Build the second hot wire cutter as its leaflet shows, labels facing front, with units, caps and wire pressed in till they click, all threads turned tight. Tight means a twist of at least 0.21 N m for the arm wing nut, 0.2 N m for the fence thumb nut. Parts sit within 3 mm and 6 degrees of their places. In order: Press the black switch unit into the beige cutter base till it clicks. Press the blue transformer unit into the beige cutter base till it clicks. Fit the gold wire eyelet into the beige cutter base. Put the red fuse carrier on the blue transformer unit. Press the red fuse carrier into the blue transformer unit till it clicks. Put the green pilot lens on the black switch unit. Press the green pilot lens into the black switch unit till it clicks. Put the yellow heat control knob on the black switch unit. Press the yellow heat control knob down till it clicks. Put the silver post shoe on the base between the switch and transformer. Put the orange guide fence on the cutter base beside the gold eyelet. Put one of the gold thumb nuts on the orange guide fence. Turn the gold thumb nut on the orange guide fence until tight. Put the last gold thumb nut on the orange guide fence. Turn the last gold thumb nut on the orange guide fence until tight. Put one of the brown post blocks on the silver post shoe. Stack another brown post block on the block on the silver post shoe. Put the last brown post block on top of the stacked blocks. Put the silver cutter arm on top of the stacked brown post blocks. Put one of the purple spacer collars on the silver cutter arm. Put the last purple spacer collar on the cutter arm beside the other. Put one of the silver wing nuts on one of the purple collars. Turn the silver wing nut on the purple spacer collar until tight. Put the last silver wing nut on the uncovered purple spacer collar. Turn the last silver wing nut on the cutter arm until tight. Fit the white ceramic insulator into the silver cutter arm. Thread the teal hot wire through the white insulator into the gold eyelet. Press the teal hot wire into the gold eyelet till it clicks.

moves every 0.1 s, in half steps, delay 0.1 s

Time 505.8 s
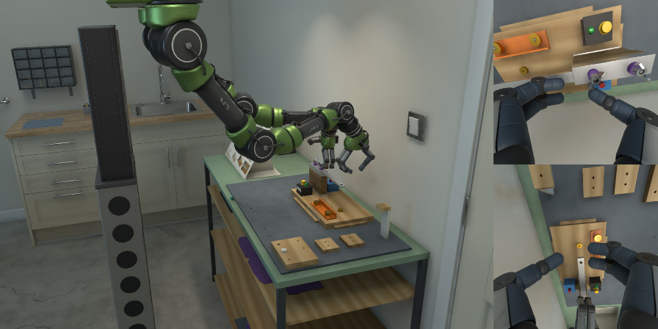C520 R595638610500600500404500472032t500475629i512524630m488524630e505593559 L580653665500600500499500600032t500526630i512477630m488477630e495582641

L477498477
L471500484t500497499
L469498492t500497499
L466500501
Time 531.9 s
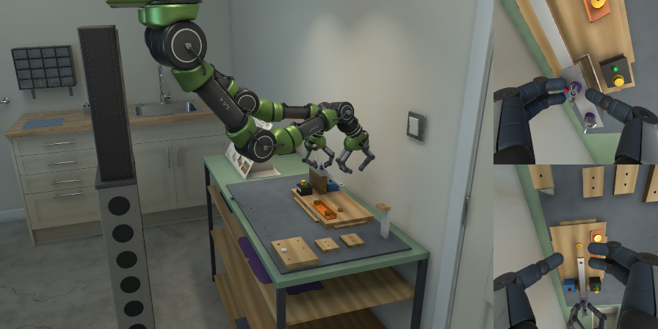C520 R595638610500600500404500472032t500475629i512524630m488524630e505593559 L575656672524597494406524523025t500522629i512479631m488479631e496579652

L496498499500482500500
L495496497500466500500
L498486498500468500500
L498476498
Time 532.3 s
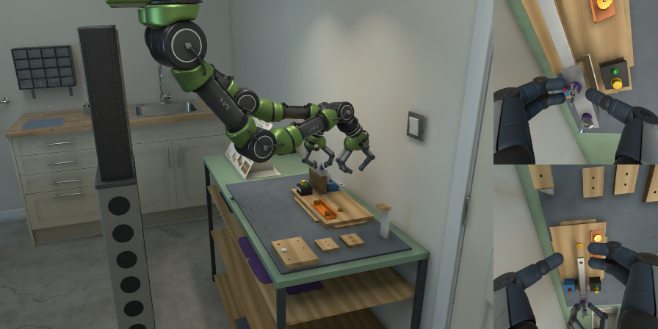C520 R595638610500600500404500472032t500475629i512524630m488524630e505593559 L575656672524597497404524511026t500522629i512479631m488479631e496579652

L496468499
L496468499
L496476499
hold
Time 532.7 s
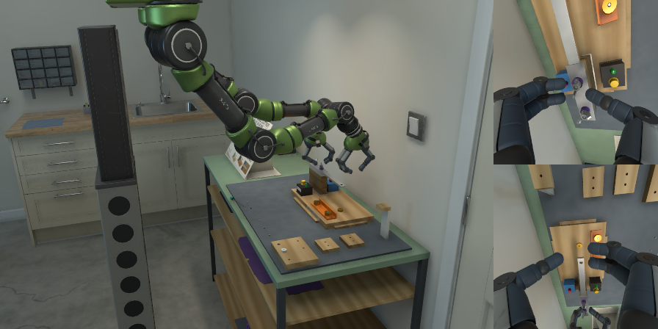C520 R595638610500600500404500472032t500475629i512524630m488524630e505593559 L575651672524597498403524507026t500522629i512479631m488479631e495580652

hold
hold
L503490504503492495500
L508482511507482493500t500497499i500503499m500502499
L516476526514464486500t500498501i500502500m500502500
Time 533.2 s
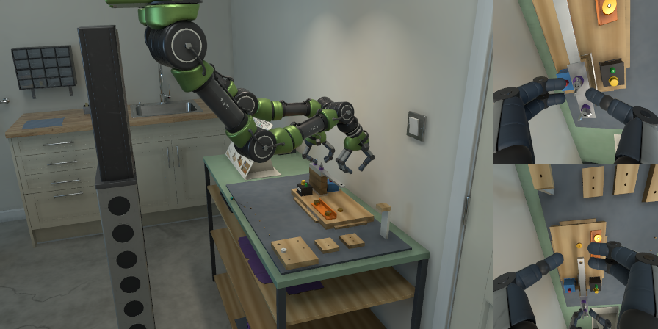C520 R595638610500600500404500472032t500475629i512524630m488524630e505593559 L575650672525597499403525506026t500522629i512479631m488479631e495580652

L523474537519448479500t500497499i500503499m500503499
L526472543521438475500t500501500i500501500m500500501
L523470545521434475500t500501500m500500501
L518468544519432475500t500501501
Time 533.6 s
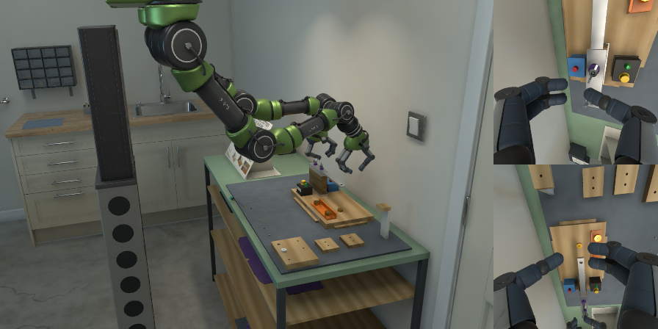C520 R595638610500600500404500472032t500475629i512524630m488524630e505593559 L580646678533593516408535483021t500519629i512481630m488481630e493582651

L514466542516432473500
L507466537514430474500
L501466536510430474500
L496466531508430475500
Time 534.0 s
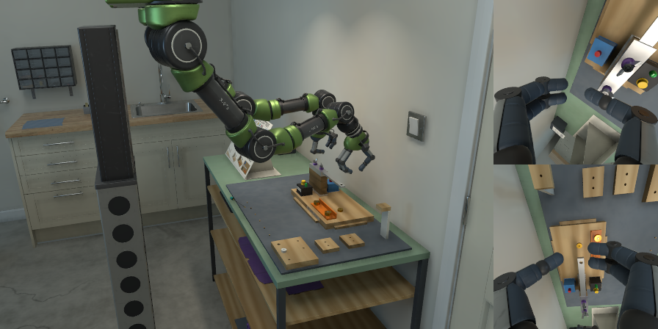C520 R595638610500600500404500472032t500475629i512524630m488524630e505593559 L583640687535585540428551453022t500521630i512481630m488481631e492583651

L494466529507430475500
L489468522503430475500
L486470518501428476500
L482472513499428476500
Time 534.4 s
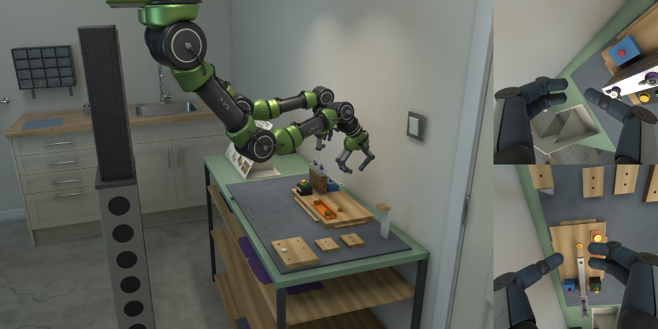C520 R595638610500600500404500472032t500475629i512524630m488524630e505593559 L582635692526578556461562432022t500520630i512481630m488481631e490585651

L481474507497430476500
L478476501493430477500
L479478495489430477500
L480478491487430478500
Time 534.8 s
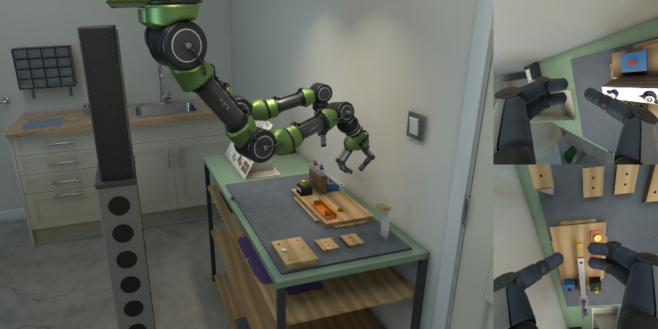C520 R595638610500600500404500472032t500475629i512524630m488524630e505593559 L579630694511577563502563422022t500520630i512481630m488481631e489586651

L480480487485430478500
L481482480483430478500
L482484474481432479500
L485484468479432477500
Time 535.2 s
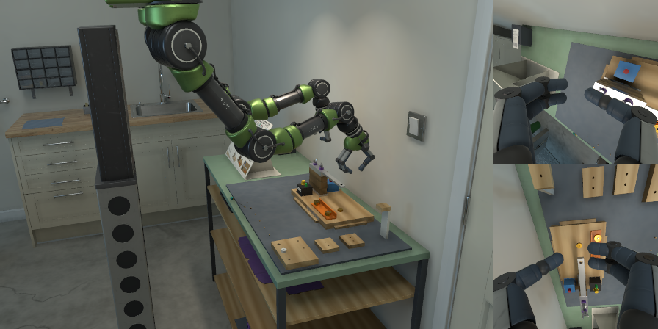C520 R595638610500600500404500472032t500475629i512524630m488524630e505593559 L576627693496582557543553427022t500520630i512481630m488481631e488587651

L489484465475434477500
L492482461473434478500
L496482458469436478500
L499482454467436480500
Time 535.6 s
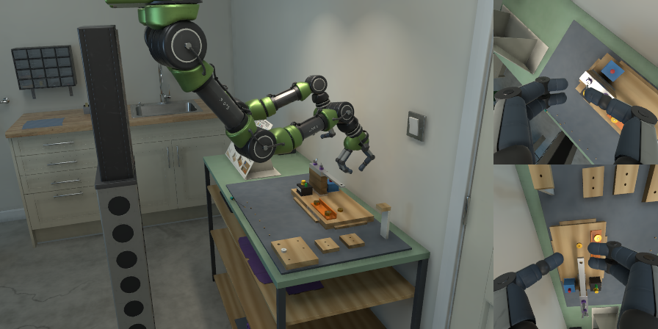C520 R595638610500600500404500472032t500475629i512524630m488524630e505593559 L574625687487590541576535445022t500520630i512481630m488481631e486589651

L503480451465436479500
L507482447463438479500
L509494448463442481500
L507534461472458486500
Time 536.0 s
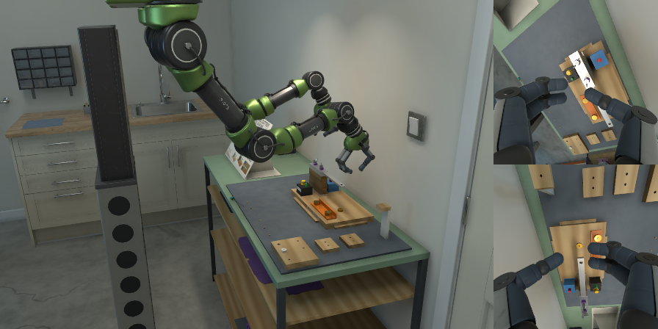C520 R595638610500600500404500472032t500475629i512524630m488524630e505593559 L574622678488598516595516473022t500520630i512481630m488481631e484590651

L503578477482474490500
L499614490
L499622496
L498608498
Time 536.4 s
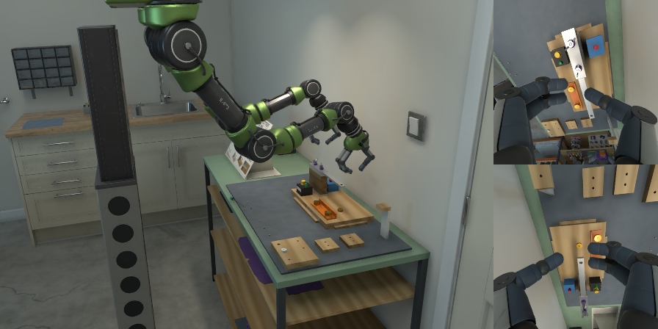C520 R595638610500600500404500472032t500475629i512524630m488524630e505593559 L576633672493600501599507491022t500520630i512481630m488481631e480593650

L498582498
L498546498
L496520499
hold
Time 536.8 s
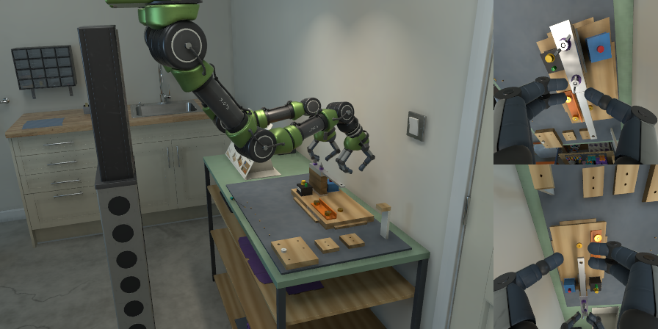C520 R595638610500600500404500472032t500475629i512524630m488524630e505593559 L576649672493600500599507491022t500520630i512481630m488481631e479594650

hold
L498498498
L498500498
L498510498
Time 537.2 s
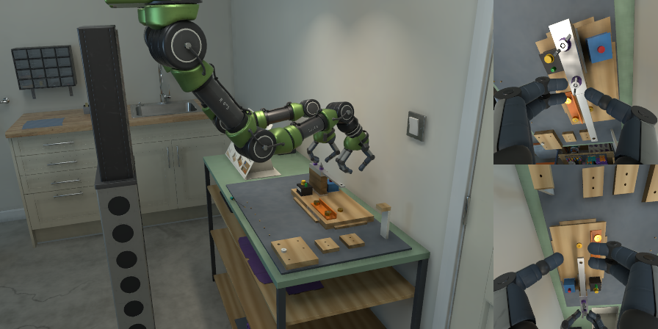C520 R595638610500600500404500472032t500475629i512524630m488524630e505593559 L576649672493600501599507491022t500520630i512481630m488481631e478595650

L497522496
L497532496500502500500
L497532496t500496500i500504500m500505499
L498522498t500495500i500505500m500506499
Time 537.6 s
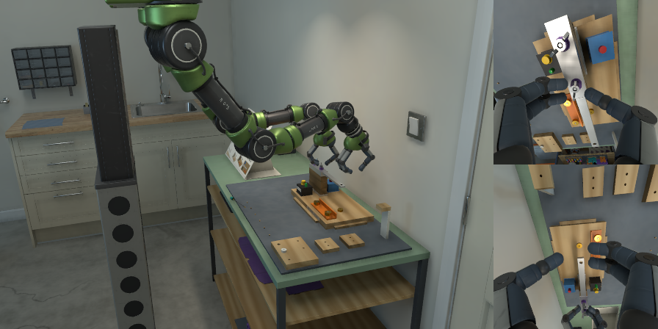C520 R595638610500600500404500472032t500475629i512524630m488524630e505593559 L576654672493600501599507491022t500520630i512481630m488481631e478595650

L498510498t500495500i500505500
Lt500495500i500505500m500505500
Lt500495500i500505500m500505500
Lt500495500i500505500m500505500
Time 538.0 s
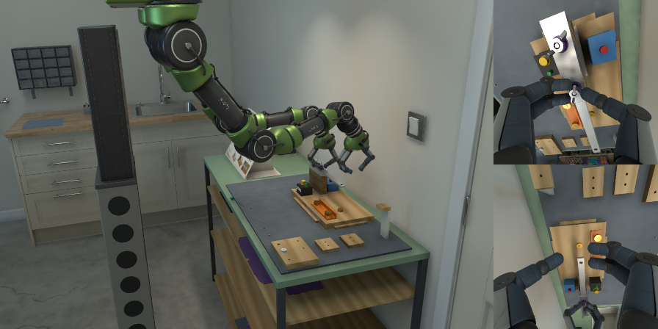C520 R595638610500600500404500472032t500475629i512524630m488524630e505593559 L576656672493600501599507490010t500514630i512487631m488487630e478595650

Lt500495500i500505500m500505500
Lt500500499i500501500m500502500
Lt500493495i500505497m500505497
Lt500486489i500510493m500510493
L498498498500502500500t500481484i500514490m500514490
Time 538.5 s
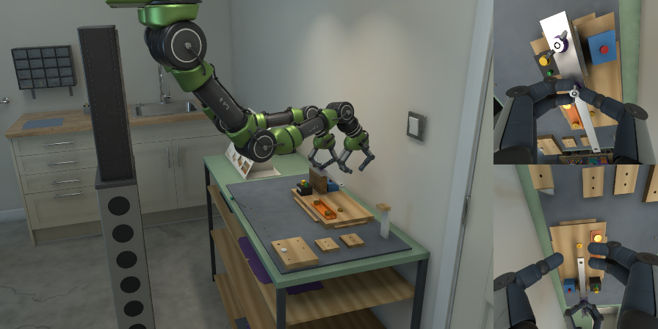C520 R595638610500600500404500472032t500475629i512524630m488524630e505593559 L576656672493600501599507490004t500512629i512490631m488491630e478595650

L498498498500512500500t500482486
L498496498500524500500t500483487i500514492m500513492
L498496498500540500500t500483488
L497496496500554500500
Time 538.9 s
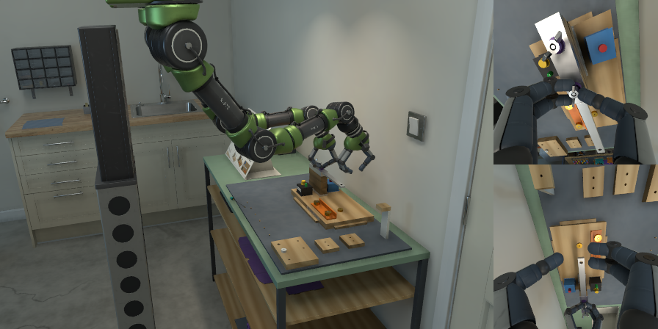C520 R595638610500600500404500472032t500475629i512524630m488524630e505593559 L576656672493600501598507482002t500510628i512490630m488492629e478594650

L497496496500564500500i500515491m500512493
L498496498500568500500
L498496498500568502500
L498496498500568502500i500518489m500509494
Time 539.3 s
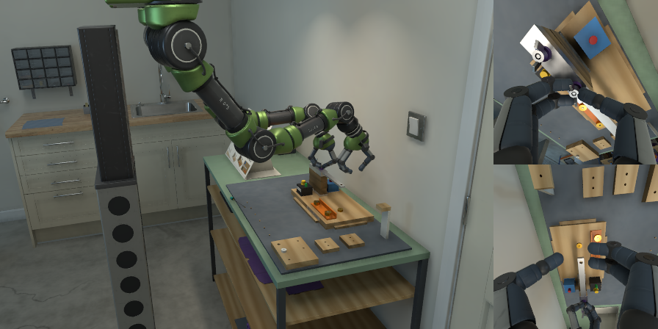C520 R595638610500600500404500472032t500475629i512524630m488524630e505593559 L576656672495600504585507448002t500511628i512488631m488494629e480593652

L498496498498568502500
L498496498498568500500
L498496498498568500500i500521487m500506495
L496496499500566500500
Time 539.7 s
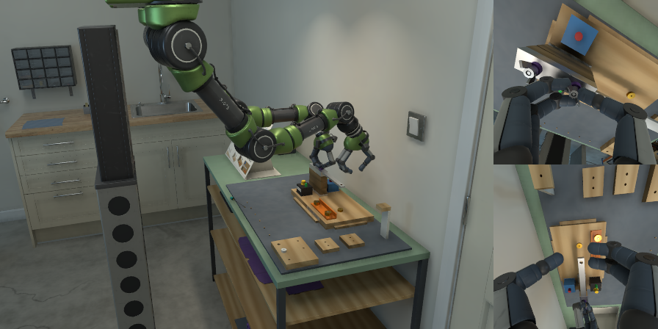C520 R595638610500600500404500472032t500475629i512524630m488524630e505593559 L576656672496600506558507419002t500510628i512485632m488497628e485588655

L496494499500558502500t500484489i500523484m500504497
L496494501500544502500
L496492501500526502500
Lt500485489i500520488m500506496
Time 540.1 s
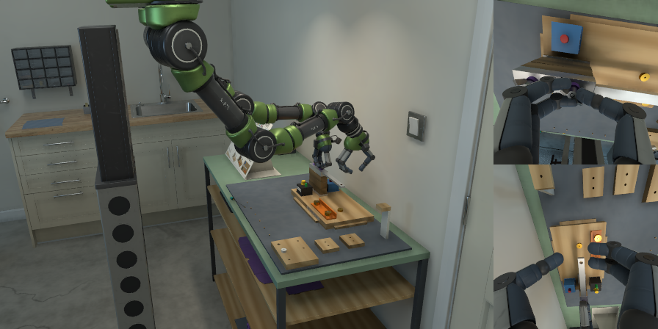C520 R595638610500600500404500472032t500475629i512524630m488524630e505593559 L576657671498600506529506405000t500508627i512487632m488497627e490583657

L496492501502504500500
hold
hold
Li500517489
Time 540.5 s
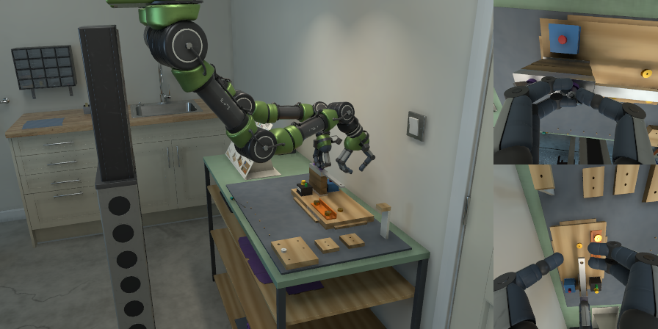C520 R595638610500600500404500472032t500475629i512524630m488524630e505593559 L576656671498600507526507404000t500508627i512487632m488497627e491582657

Lt500492494i500512492m500500499
Lt500504500i500501496m500490502
Lt500513502i500493498m500485503
L494492503t500515503i500491498m500484504
Lt500514503i500492498m500480504
Lt500506501i500495498
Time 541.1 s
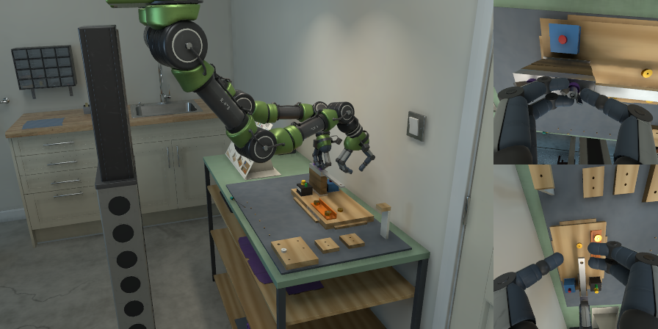C520 R595638610500600500404500472032t500475629i512524630m488524630e505593559 L576656671498600507526507404016t500518628i512481632m488488629e491582657

Lt500501501i500499500m500495501
L500500498500498500500m500501500
L500498498500486500500
L498498498500472500500t500499500i500501500
